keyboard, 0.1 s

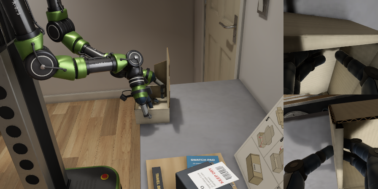R -21 601 927, 25 97 4, 4 -5 100, 3, tips 0 -1 141, 12 19 145, -12 19 144. L 27 614 1100, 48 87 -10, 88 -48 6, 17, tips 0 16 146, 12 -22 147, -12 -16 147. Base. Camera 1423, -4 47 88, 100 9 0

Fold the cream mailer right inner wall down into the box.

R> d11 q1 x3 L> d8 q1 z12 index 0 1 0
